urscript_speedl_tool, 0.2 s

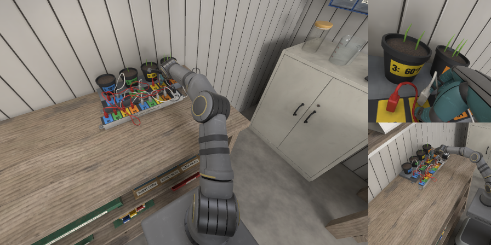R -120 515 752, -37 91 17, 17 -11 98, 17, tips 13 19 104, 13 61 105, 5 37 62. Base. Head -30 49. Camera 569, 0 75 66, 100 0 0

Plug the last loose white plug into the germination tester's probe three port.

speedl(in_tool([0.013, -0.012, 0.005, 0.00, 0.00, 0.00]), a=5)
rq_move(195)
set_thumb([0.000, -0.005, 0.004])
set_index([0.000, 0.000, 0.000])
set_middle([0.000, 0.000, 0.000])
set_base([0.000, 0.000, 0.00])
set_head([0.00, 0.00])
